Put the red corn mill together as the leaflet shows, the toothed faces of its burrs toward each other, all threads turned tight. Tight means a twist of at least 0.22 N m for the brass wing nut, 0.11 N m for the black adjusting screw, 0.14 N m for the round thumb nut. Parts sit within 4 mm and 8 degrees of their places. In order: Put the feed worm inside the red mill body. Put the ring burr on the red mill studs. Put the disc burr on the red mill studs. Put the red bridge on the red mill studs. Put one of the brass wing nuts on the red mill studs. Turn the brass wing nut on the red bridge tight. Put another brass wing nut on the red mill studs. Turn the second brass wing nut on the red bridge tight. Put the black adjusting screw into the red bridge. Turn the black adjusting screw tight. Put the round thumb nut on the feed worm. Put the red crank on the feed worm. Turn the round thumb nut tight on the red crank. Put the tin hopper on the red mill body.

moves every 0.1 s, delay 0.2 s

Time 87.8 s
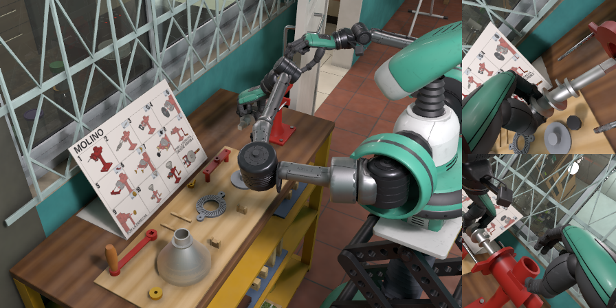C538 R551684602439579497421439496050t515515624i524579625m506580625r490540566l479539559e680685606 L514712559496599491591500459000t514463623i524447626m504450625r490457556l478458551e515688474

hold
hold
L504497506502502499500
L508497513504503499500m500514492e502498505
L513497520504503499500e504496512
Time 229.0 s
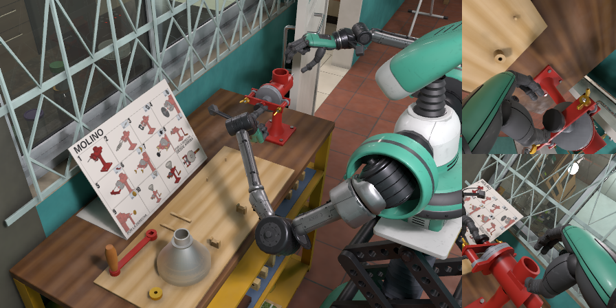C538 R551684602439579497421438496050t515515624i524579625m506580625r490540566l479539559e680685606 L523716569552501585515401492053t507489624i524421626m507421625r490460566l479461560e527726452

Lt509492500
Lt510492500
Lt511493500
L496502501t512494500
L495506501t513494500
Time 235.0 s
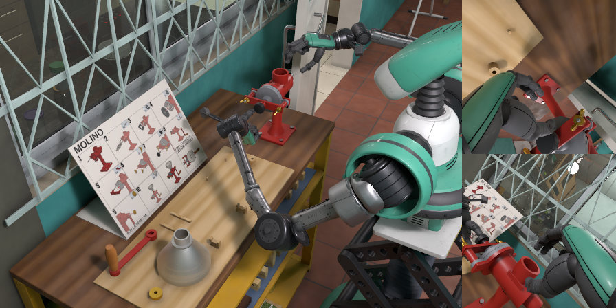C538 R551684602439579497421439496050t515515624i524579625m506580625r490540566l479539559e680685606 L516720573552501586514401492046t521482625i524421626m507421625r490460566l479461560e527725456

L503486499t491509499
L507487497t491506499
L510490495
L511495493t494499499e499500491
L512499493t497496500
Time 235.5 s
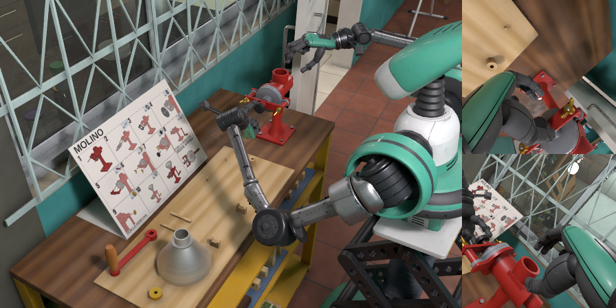C538 R551684602439579497421439496050t515515624i524579625m506580625r490540566l479539559e680685606 L518714572552501586514401492058t513494624i524421626m507421625r490460566l479461560e526724457

L511503494t499494500
L509507495t501493500
L506510496t502493500
L504512497t503492501
L500513499t504491501
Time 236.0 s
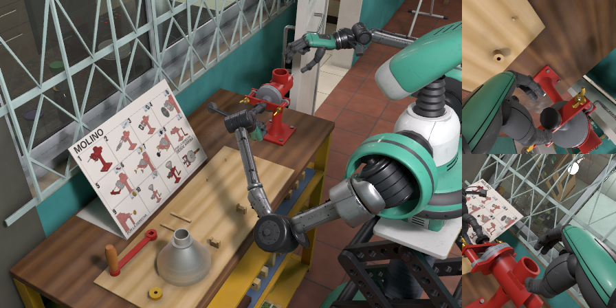C538 R551684602439579497421438496050t515515624i524579625m506580625r490540566l479539559e680685606 L523715569552501586515401492056t510492624i524421626m507421625r490460566l479461560e527725453

L496514502t506491501
L492512504t507491500
L489509506t509493500
L487503507t510496500
L487498508t509501500
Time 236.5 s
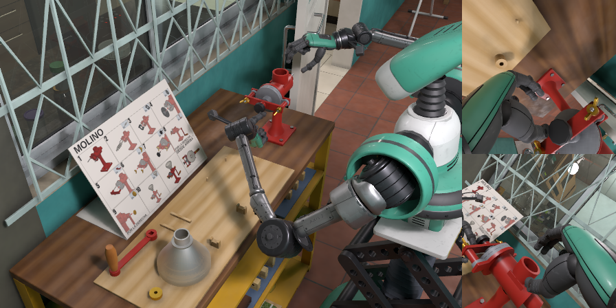C538 R551684602439579497421438496050t515515624i524579625m506580625r490540566l479539559e680685606 L521721570552501585515401492044t511480624i524421626m507421625r490460566l479461560e528727452

L489493507t506504500
L492491505t503506500
L495488503t500507501
L498487501t498507501
L501487499t496507501
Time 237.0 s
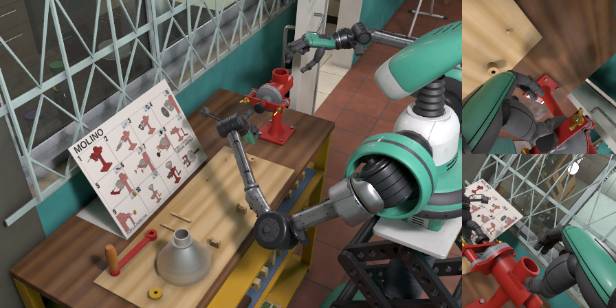C538 R551684602439579497421439496050t515515624i524579625m506580625r490540566l479539559e680685606 L516719573552501585515401492045t521481624i524421626m507421625r490460566l479461560e526725457

L505487498t495506500
L509490496t494504500
L511493494t494503500
L512499493t493500500
L512503493
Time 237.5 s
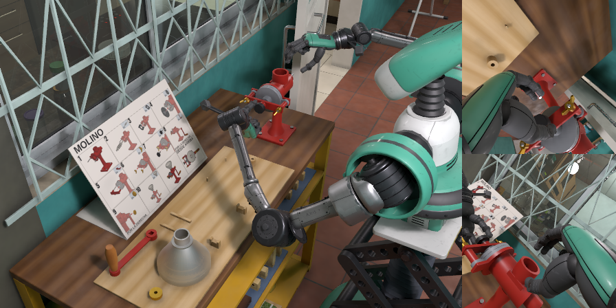C538 R551684602439579497421439496050t515515624i524579625m506580625r490540566l479539559e680685606 L519713572552501586515401492054t518490625i524421626m507421625r490460566l479461560e525724456

L510507494t495495499
L507510495t497493499
L504513497t499492499
L500515499t501491500
L496514502t503491500
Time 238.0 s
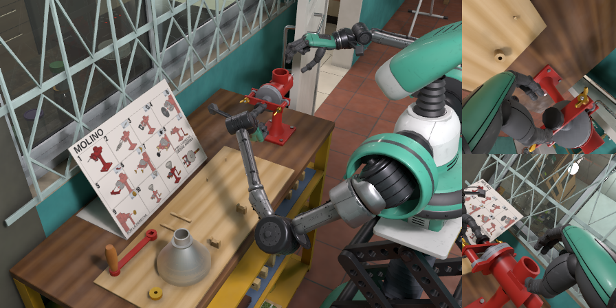C538 R551684602439579497421438496050t515515624i524579625m506580625r490540566l479539559e680685606 L523716569552501586515401492055t510491624i524421626m507421625r490460566l479461560e527726452

L492512504t505492500
L489509506t507495500
L487505507t509497500
L487499507t509501501
L489494507t507504501
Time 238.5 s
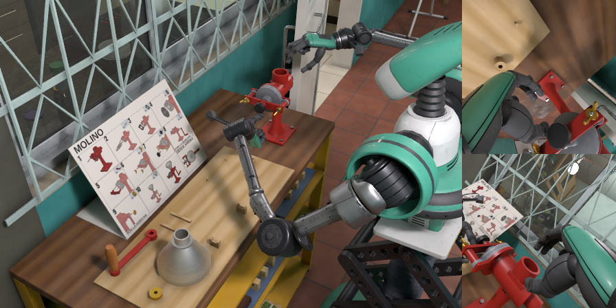C538 R551684602439579497421439496050t515515624i524579625m506580625r490540566l479539559e680685606 L520722571552501585515401492043t512479623i524421626m507421625r490460566l479461560e528727453

L492490505t504506501
L495488504t502507501
L498487501t499508501
L501486499t497507501
L504486498t496506500
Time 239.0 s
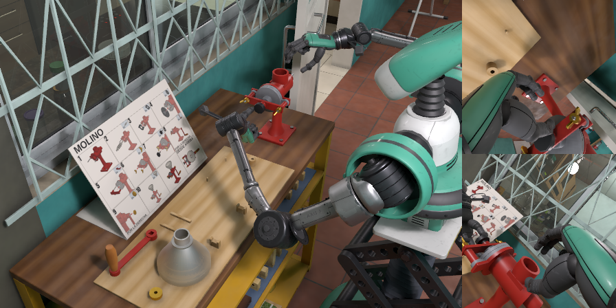C538 R551684602439579497421439496050t515515624i524579625m506580625r490540566l479539559e680685606 L516717573552501586514401492048t520484625i524421626m507421625r490460566l479461560e526724457

L506486497t495503500
L508487495
L510487494t496499500
L509491496t498498500
L508494499t500498500
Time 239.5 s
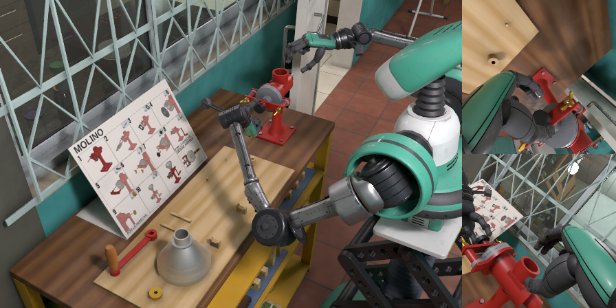C538 R551684602439579497421438496050t515515624i524579625m506580625r490540566l479539559e680685606 L519711571552501586515401492052t515488625i524421626m507421625r490460566l479461560e525723457

hold
hold
hold
Lt500497500i500503500m499503501
Lt500495500i500506500m499505501
Lt500495500m500505500
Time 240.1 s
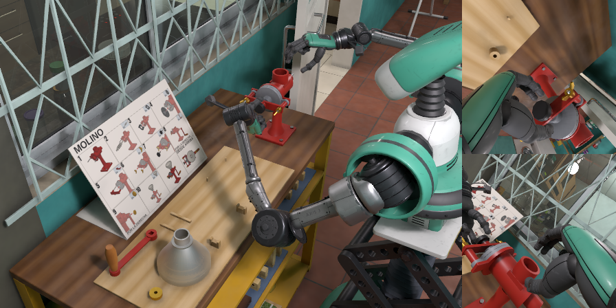C538 R551684602439579497421439496050t515515624i524579625m506580625r490540566l479539559e680685606 L521709571552501586515401492048t515485625i524422626m506422626r490460566l479461560e525723456

Lt500495500i500506500m500506500
Lt500495500i500506500m500506500
Lt500495500i500507500m500506500
Lt500495500i500507500m500506500
Lt500495500i500507500m500506500
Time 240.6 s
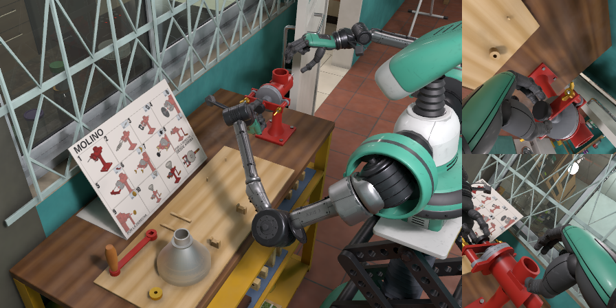C538 R551684602439579497421439496050t515515624i524579625m506580625r490540566l479539559e680685606 L521709571552501586515401492032t515478625i524432626m506431626r490460566l479461560e525723456

Lt500494499i499504499m500504499
Lt501482495i498509497m500508496r500500498l500500498
Lt503471490i498514495m499513494r500500497
Lt503468488i498516494m499515493l501500497
L500500499502500503500t502471490i498516495m499515494r500500497l501499497
L500500499511500519500t501478493i498513496m500512495r500500497
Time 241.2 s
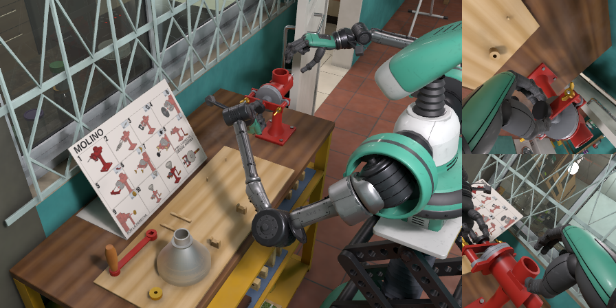C538 R551684602439579497421438496050t515515624i524579625m506580625r490540566l479539559e680685606 L521709571552501586515401492027t516475624i524434626m506432625r490460563l479461558e525723456

L500500499520500536500t502475492i497513496m500514495l501500498e508511473
L501500499526500546500t502471490i497514495m500515494r500500497l500500498
L501500499525500545500t501467489i497516495m500515494l500500498
L501500499517500530500t498468489r500499497l500500498
Lt495468489m501513495l500499498
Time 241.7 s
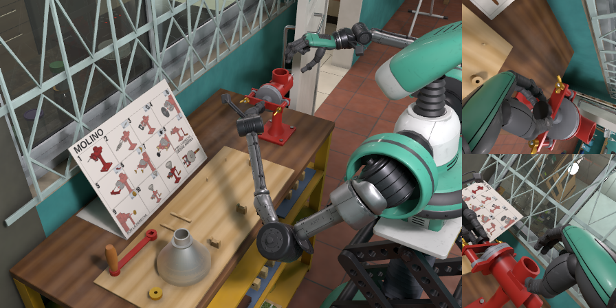C538 R551684602439579497421438496050t515515624i524579625m506580625r490540566l479539559e680685606 L521709571551501586566436461025t522475624i523434626m505435625r490460559l479460554e529728446

Lt493469489i498518494r500499498l500499498
hold
L500499499501500502500t492469488r500499499l500499499
L500499499505500509500
L500500499509500515500
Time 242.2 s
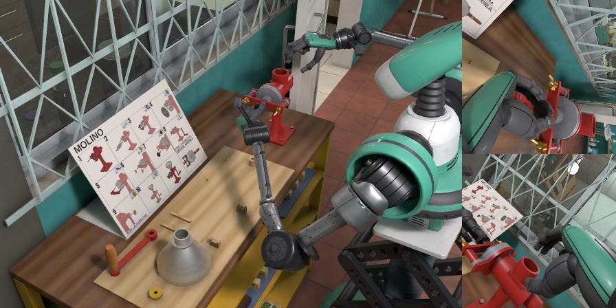C538 R551684602439579497421439496050t515515624i524579625m506580625r490540566l479539559e680685606 L521709571551501586570442459025t521475624i524434626m506434625r490459557l478459551e531730444

L500500499508500513500t490469488i497517494m500514494r499498499
hold
hold
Lt489470489i498515495
Lt496478493i499511496m500511495
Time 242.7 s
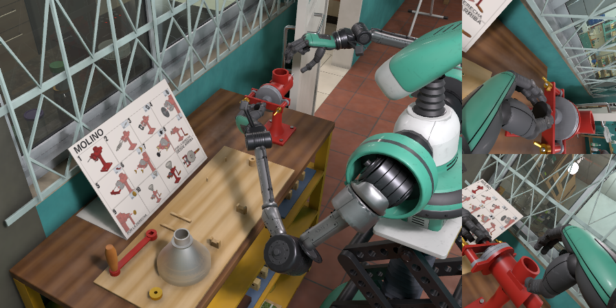C538 R551684602439579497421439496050t515515624i524579625m506580625r490540566l479539559e680685606 L521709571551501586577455455025t522475624i524436625m505434625r490457556l478458551e532731442

Lt496492498i500504499m500504499
Lt500501500i500499500m500499500
Lt499501500i499499500m500499500
Lt499502500i499498500m500498500
Lt499502500i499498500m500498500
Lt498505500i499494500m500495500r500501501l500501501
L501500500t495509500i500489500m501491500r500501502l500501504
Lt495507500m501493500r500502506l500501503
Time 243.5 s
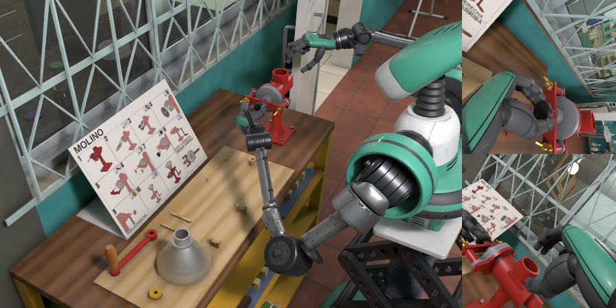C538 R551684602439579497421439496050t515515624i524579625m506580625r490540566l479539559e680685606 L521709571551501586577456455033t521479624i523431626m505430626r490457556l478459551e533731441

Lt496503500i500495500r500501504l501501506
Lt497500500r501503504l501501504
Lt498499500r500501505l501501504
L499500498
L493499490r500499503
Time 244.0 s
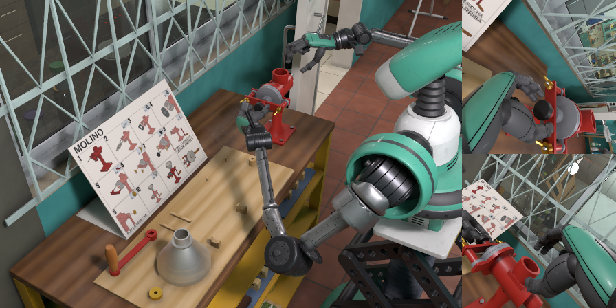C538 R551684602439579497421438496050t515515624i524579625m506580625r490540566l479539559e680685606 L521709571551501586577456455047t515484624i523422626m506423626r490461563l478461558e533731441

L487498479500500501500
L481497469499502505500r500500501
L477495464499503510500
L475493463498504515500
L476491464498505518500
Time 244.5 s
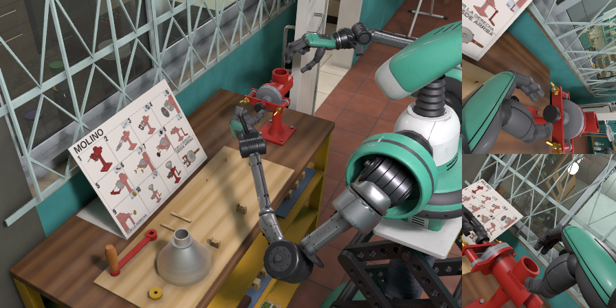C538 R551684602439579497421438496050t515515624i524579625m506580625r490540566l479539559e680685606 L514709560553505585579460453046t515484624i523422626m506423626r490460566l479461559e531726430

L478490468498505519500
L480490471498504519500
L483490474498504519500e499481480
L485490476498504520500
L487490479499503520500
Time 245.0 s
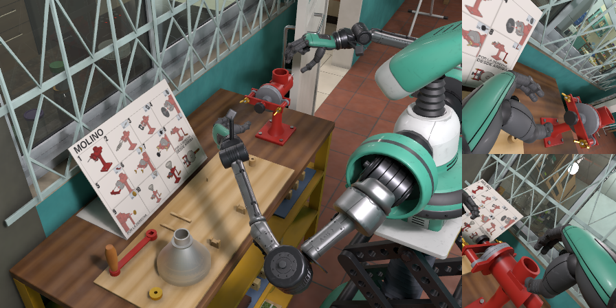C538 R551684602439579497421438496050t515515624i524579625m506580625r490540566l479539559e680685606 L503705544554525580584485448046t515484624i523422626m506423626r490460566l479461559e529715417

L489490481499502520500
L491490482499502520500
L492490482499502520500
L492490483499502519500
L493491484499502519500
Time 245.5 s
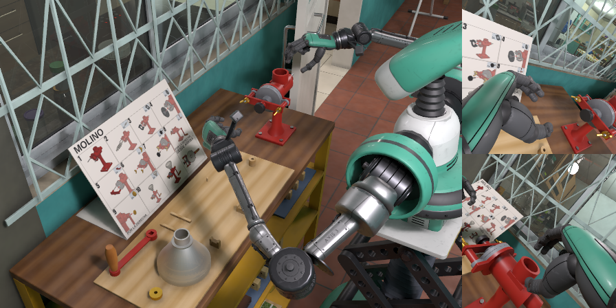C538 R551684602439579497421438496050t515515624i524579625m506580625r490540566l479539559e680685606 L497701533544546577581517444046t515484624i523422626m506423626r490460566l479461559e530708410

L494491484499501519500
L495491485499501520500
L496490485499501520500
L496491485499501520500
L496491485499501519500
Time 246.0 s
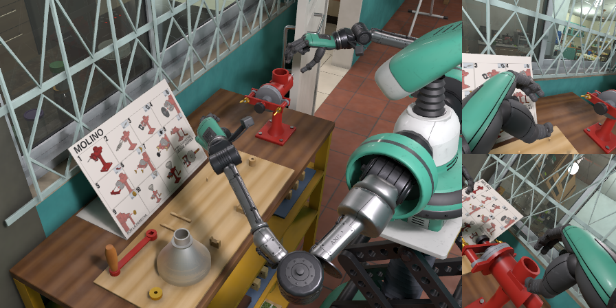C538 R551684602439579497421438496050t515515624i524579625m506580625r490540566l479539559e680685606 L493696525527559576569543442046t515484624i523422626m506423626r490460566l479461559e534705404

L496491485499501519500
L497491485499500519500
L497491485499500520500
L498491485499501520500
L497491485498501519500
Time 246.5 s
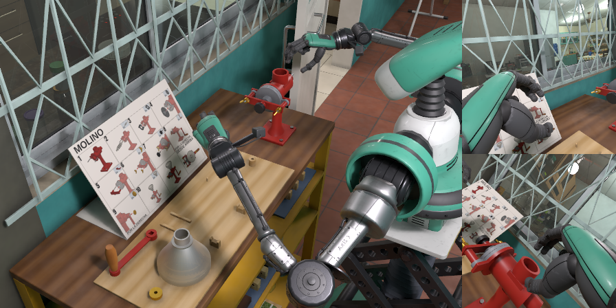C538 R551684602439579497421438496050t515515624i524579625m506580625r490540566l479539559e680685606 L490693518508566575552561441046t515484624i523422626m506423626r490460566l479461559e538708401

L497492484498500519500
L498492484498500519500
L498492485499500517500
L498493486499500515500
L498498486499500512500
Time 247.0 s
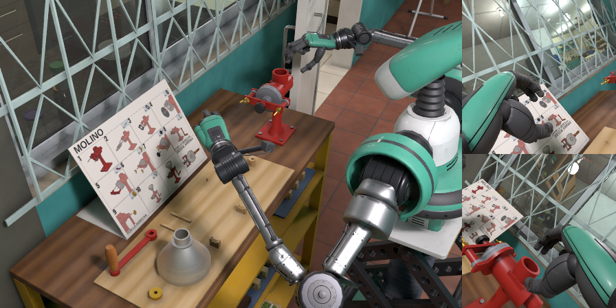C538 R551684602439579497421438496050t515515624i524579625m506580625r490540566l479539559e680685606 L488688510484566574527574439046t515484624i523422626m506423626r490460566l479461559e544716401

L498501487499500508500
L499501492499501504500
hold
L500500500500500500500
L500500500
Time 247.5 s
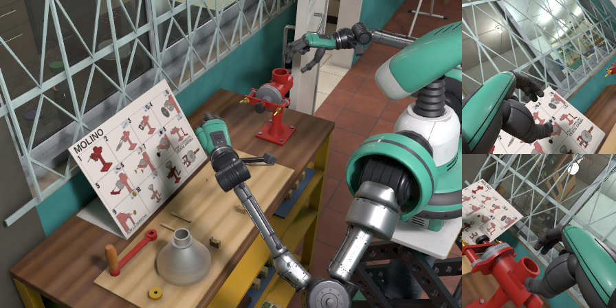C538 R551684602439579497421438496050t515515624i524579625m506580625r490540566l479539559e680685606 L487688505478565573519576438046t515484624i523422626m506423626r490460566l479461559e547720402

hold
B500500501
B500504507
B501511519
B502520534
B503527548
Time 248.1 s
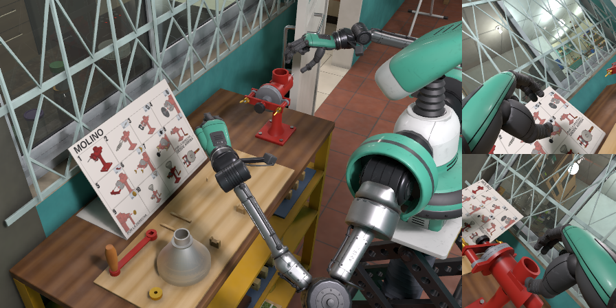C538 R550684601438579496421438495050t515515624i524579625m506580625r490540566l479539559e677685605 L487688504477565572520576438046t515484624i523422626m506423626r490460566l479461559e548720399

B503534559
B503539568
B503543575
B503544579
B503545580
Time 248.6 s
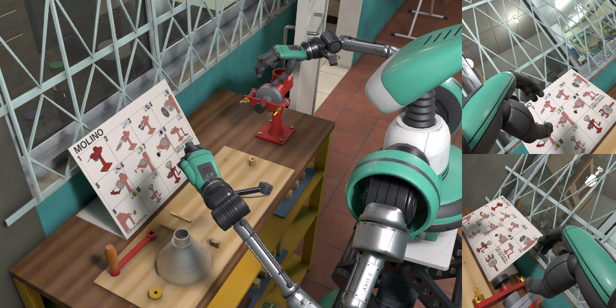C538 R519684571441579484424439480050t515515624i524579625m506580625r490540566l479539559e640685600 L475688464464565567531576443046t515484624i523422626m506423626r490460566l479461559e557720371

B503544577
B503541572
B503536564
B503530554
B502523541
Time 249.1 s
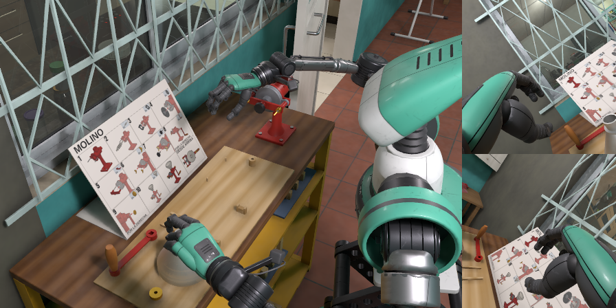C538 R485684517448579468432439459050t515515624i524579625m506580625r490540566l479539559e597685582 L474688401446565554546576455046t515484624i523422626m506423626r490460566l479461559e577720340

B502515527
B501507513
hold
hold
hold
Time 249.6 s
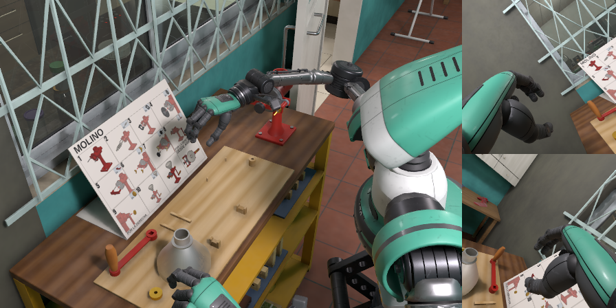C538 R478684499450579464436439453050t515515624i524579625m506580625r490540566l479539559e584685574 L478688383442565549550576459046t515484624i523422626m506423626r490460566l479461559e585720331

L500500499
hold
hold
hold
hold
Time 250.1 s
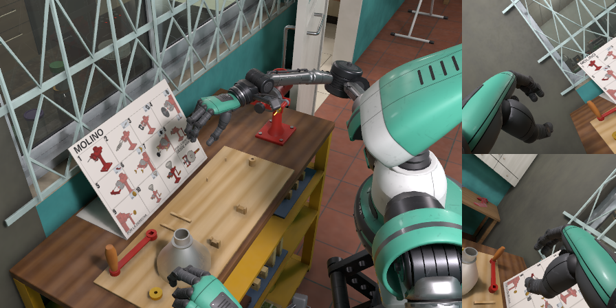C538 R478684500450579464436439453050t515515624i524579625m506580625r490540566l479539559e584685574 L478688384442565549550576459046t515484624i523422626m506423626r490460566l479461559e585720331

R491504491499504500500
R481509480498509499500
R472516469498513498500
R468521464497516499500
R467525461496518498500
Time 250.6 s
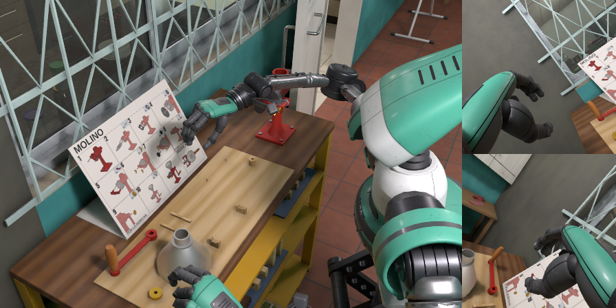C538 R474686495449579466432439459050t515515624i524579625m506580625r490540566l479539559e574690571 L478688384442565549550576459046t515484624i523422626m506423626r490460566l479461559e585720331

R469526460495519497500
R472525458496517495500
R474526457497514493500
R476526455499511491500
R479526453501508488500
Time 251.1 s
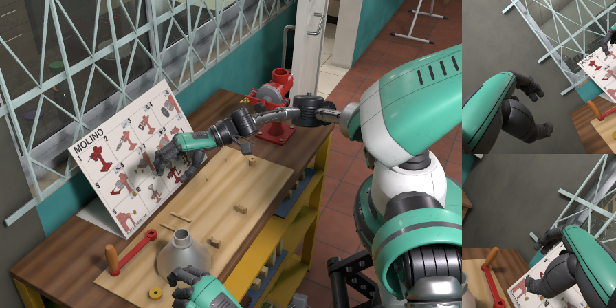C538 R458700476447581476420442485050t515514624i524579625m506580625r490540566l479539559e550707552 L478688384442565549550576459046t515484624i523422626m506423626r490460566l479461559e585720331

R484526451503504486500e465499450
R488526451505501485500e469493451
R492526452507498484500e473490451
R495526453508496483500e477489451
R499527456509495484500
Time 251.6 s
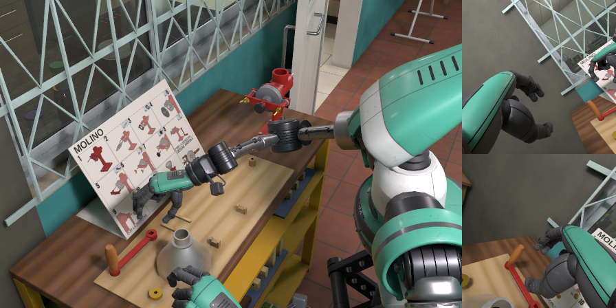C538 R449714453465592483407463490050t515514624i524579625m506580625r490540566l479539559e533707527 L478688384442565549550576459046t515484624i523422626m506423626r490460566l479461559e585720331

R501529460509494485500
R503531467509494487500
R503531475507495489500
R502528485505497492500
R500522493503498495500
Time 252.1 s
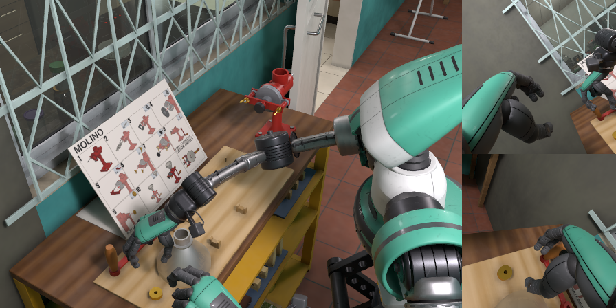C538 R449729433493600496403492478050t515514624i524579625m506580625r490540566l479539559e527703506 L478688384442565549550576459046t515484624i523422626m506423626r490460566l479461559e585720331

R500512498
hold
hold
R500500501
R500502500
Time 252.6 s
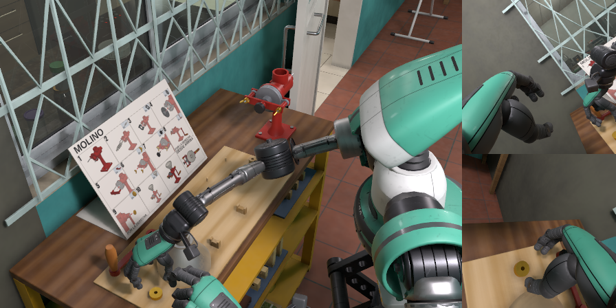C538 R450737430499600499403499475050t515514624i524579625m506580625r490540566l479539559e527704502 L478688384442565549550576459046t515484624i523422626m506423626r490460566l479461559e585720331

R501509500
R501517500500500499500
R501521500
R501520500
R501517500
